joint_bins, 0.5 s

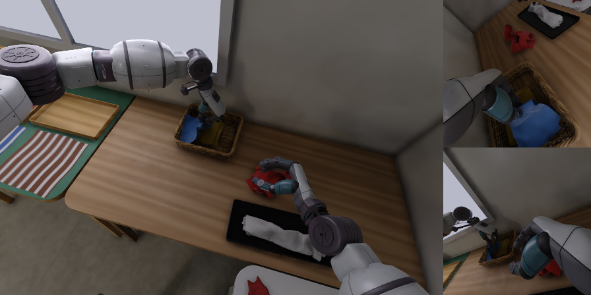R joints 107 77 -96 118 105 -11 42, 676 -218 200, 3 86 -52, 100 -3 0, 37, tips 21 29 153, 30 87 154, 6 86 154. L joints 114 27 -94 70 98 -68 -37, 849 81 99, -7 33 -94, -20 92 33, 0, tips 20 -44 154, 30 -62 154, 6 -60 154. Torso joints 408. Base. Camera 319 -219 777, 54 22 -81, 46 -88 7

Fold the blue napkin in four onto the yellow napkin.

129 128 128 128 127 128 129 80 128 128 128 128 128 128 128 128 128 132 117 119 119 127 125 137 0 128 128 128 128 128 128 128 128 128 127 128 128 128
